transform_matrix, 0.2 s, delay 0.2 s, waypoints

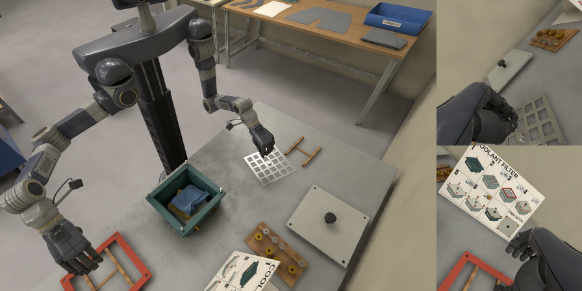R 430 -599 240, 9 0 -100, 100 1 9, 55, tips 15 12 124, 21 82 125, 4 82 125, -13 82 121, -28 84 109. L 532 109 97, 22 2 -98, -96 20 -21, 0, tips 15 -44 123, 21 -53 126, 4 -50 125, -12 -51 122, -28 -52 109. Base. Camera 850 -464 916, -47 44 -76, 73 68 -5
right matrix: -0.006 0.996 0.088 0.430 1.000 0.006 -0.003 -0.599 -0.003 0.088 -0.996 0.240; gripper: 0.055; thumb: 0.015 0.012 0.124; index: 0.021 0.082 0.125; middle: 0.004 0.082 0.125; ring: -0.013 0.082 0.121; little: -0.028 0.084 0.109
left matrix: -0.189 -0.957 0.220 0.532 -0.980 0.197 0.015 0.109 -0.058 -0.213 -0.975 0.097; gripper: 0.000; thumb: 0.015 -0.044 0.123; index: 0.021 -0.053 0.126; middle: 0.004 -0.050 0.125; ring: -0.012 -0.051 0.122; little: -0.028 -0.052 0.109
base: 0.000 0.000 0.000

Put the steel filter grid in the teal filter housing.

right matrix: -0.006 0.996 0.088 0.430 1.000 0.006 -0.003 -0.599 -0.004 0.088 -0.996 0.241; gripper: 0.054; little: -0.027 0.084 0.109
left matrix: -0.166 -0.967 0.191 0.535 -0.985 0.172 0.015 0.114 -0.047 -0.186 -0.981 0.095; gripper: 0.006; thumb: 0.015 -0.033 0.124; index: 0.022 -0.061 0.126; middle: 0.003 -0.062 0.126; ring: -0.012 -0.063 0.122; little: -0.028 -0.065 0.110
